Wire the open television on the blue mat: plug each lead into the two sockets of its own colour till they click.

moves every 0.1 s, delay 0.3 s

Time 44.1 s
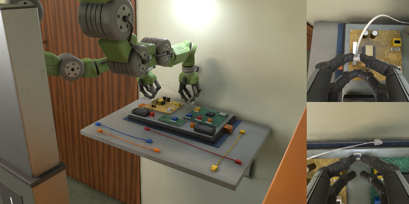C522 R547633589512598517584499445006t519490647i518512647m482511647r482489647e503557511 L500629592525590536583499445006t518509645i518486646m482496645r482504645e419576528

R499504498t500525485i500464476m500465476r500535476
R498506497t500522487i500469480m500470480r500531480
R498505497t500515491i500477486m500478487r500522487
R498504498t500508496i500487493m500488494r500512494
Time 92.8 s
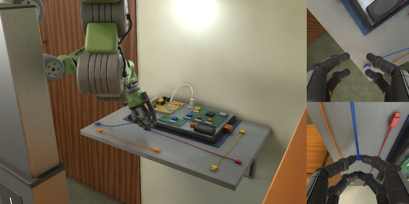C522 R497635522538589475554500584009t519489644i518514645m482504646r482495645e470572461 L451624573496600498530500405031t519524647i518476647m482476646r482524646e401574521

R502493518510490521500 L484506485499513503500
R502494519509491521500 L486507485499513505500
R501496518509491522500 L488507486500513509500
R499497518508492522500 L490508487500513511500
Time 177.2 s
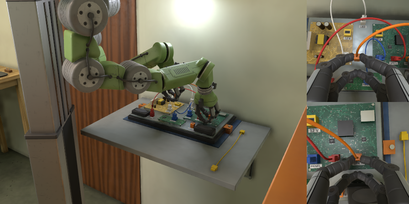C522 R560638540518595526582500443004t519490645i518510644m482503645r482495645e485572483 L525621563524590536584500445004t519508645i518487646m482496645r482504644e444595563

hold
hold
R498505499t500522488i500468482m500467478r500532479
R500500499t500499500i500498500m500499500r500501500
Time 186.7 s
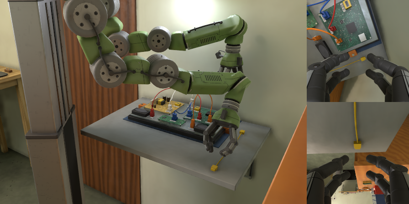C522 R557635471466579449583500445033t518475647i518524646m482525647r482476647e507566480 L583604549500600498585501552033t518525646i518476646m482476646r482525647e507554557

R498499499
R497499498
hold
hold
hold
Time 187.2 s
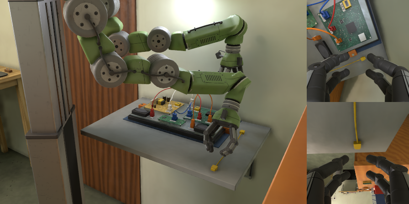C522 R557635471466579449583500445033t518475647i518524646m482525647r482476647e507566480 L583604549500600498585501552033t518525646i518476646m482476646r482525647e507554557

R498508499497500502500
R497517497494500504500
R497521496493500504500
R497520496494500504500
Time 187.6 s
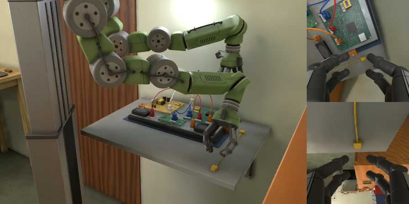C522 R556635471466579449583500445033t518475647i518524646m482525647r482476647e506566480 L583604549500600498585501552033t518525646i518476646m482476646r482525647e507554557

R497517497495500503500
R497512498
R497507499
R497503499
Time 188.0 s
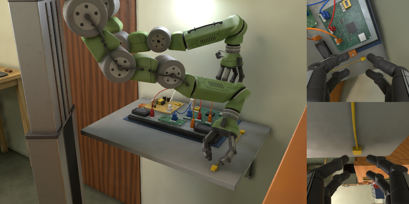C522 R555643469460571442583501444033t518475647i518524646m482525647r482476647e513567483 L583604549500600498585501552033t518525646i518476646m482476646r482525647e507554557

R498501499
hold
Rt500499500e500507500
Ri500501501
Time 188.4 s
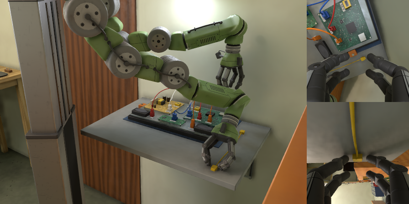C522 R555647469460569440583500444033t518475647i518524646m482525647r482476647e515568484 L583604549500600498585501552033t518525646i518476646m482476646r482525647e507554557

hold
Rt500503500i500499501m500497500r500503500
R497499500t500505500i500496500m500495500r500506500
Rt500506500i500495500m500495500
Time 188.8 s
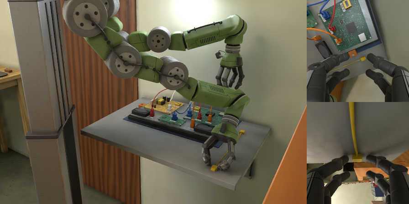C522 R555647469460569440583500444033t518475647i518524646m482525647r482476647e515569484 L583604549500600498585501552033t518525646i518476646m482476646r482525647e507554557

Rt500506500i500495500m500495500r500506500
Rt500505500i500495500m500495500r500506500
Rt500505500i500495500m500495500r500506500
Rt500505500i500494500m500495500r500506500
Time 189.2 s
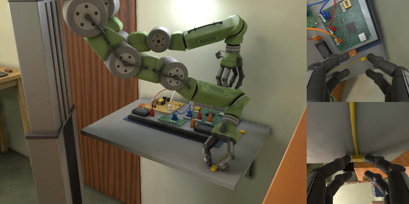C522 R555647469460570440583500444024t518480647i518521647m482520647r482481647e514569484 L583604549500600498585501552033t518525646i518476646m482476646r482525647e507554557

Rt500506500i500494500m500495500r500506500
R498500499t500500499i500499500m500495500r500506500
R498500499i500499499m500495500r500506500
Rm500495500r500506500
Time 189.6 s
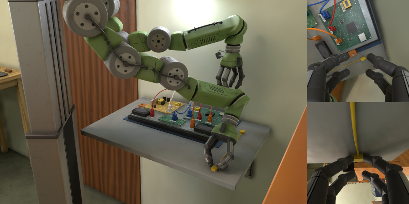C522 R555647469460570440583500444016t518485647i518518647m482515647r482487647e514569484 L583604549500600498585501552033t518525646i518476646m482476646r482525647e507554557

Rt500501500m500495500
Rt501500500m500495500
Rt500517493i500475489m500477487r500524486
Rt500533481i500455470m500458466r500543464
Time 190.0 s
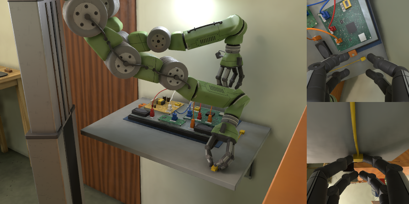C522 R555647469460570440583500444017t518484646i518518647m482509647r482494647e514569484 L583604549500600498585501552033t518525646i518476646m482476646r482525647e507554557

Rt500537474i500450460m500453455r500548452
Rt500532480i500457470m500459467r500542464e499502500
R499496499502499499500t500526485i500462477m500465475r500537472 L498503498501498500500
R498492499504499497500t500520490i500469484m500472482r500530480 L498506496502496500500
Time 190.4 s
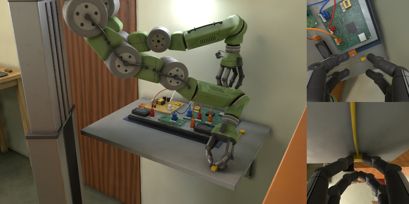C522 R555647469460570440583500444012t518487646i518515646m482505645r482496646e515569484 L583604549500600498585501552033t518525646i518476646m482476646r482525647e507554557

R497486499508500495500 L501509494500493499500
R496480499511501492500 L505511493498489497500
R491476503515504489500t500525486i500463478m500466476r500536474e465507481 L510513491496483496500
R485474509518506487500t500529483i500458473m500461470r500540468 L513516489495479495500
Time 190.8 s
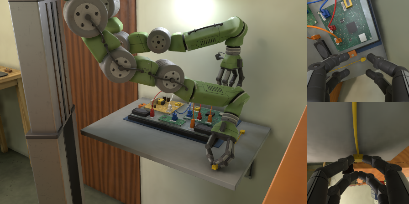C522 R555646469463573443583500445012t518487646i518515646m482506645r482496646e511571482 L583606548500600499583501556033t518525646i518476646m482476646r482525647e507555556

R479476518519510486500t500533479i500453467m500457464r500544461 L514516490495476494500
R474479525518513486500t500536475i500450460m500454457r500548454 L513517490495475493500
R473483530516515487500t500539471i500447454m500451451r500550448 L512515491496476492500
R474486534514516487500t500540469i500445450m500450447r500551444 L511514492497476492500
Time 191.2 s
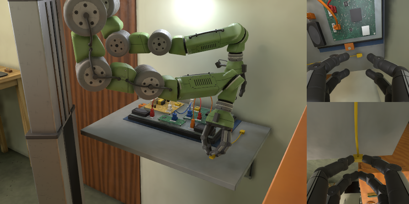C522 R551636473475590465580499440012t518487646i518515646m482506645r482496646e495573475 L589613544506600494566500575033t518525646i518476646m482476646r482525647e508557556

R476489537513517486500 L510514492497476492500
R478492539513518485500m500450448 L509515492498476492500
R481495540512518484500 L508515492498477492500
R485496539511517483500 L506516492499477492500
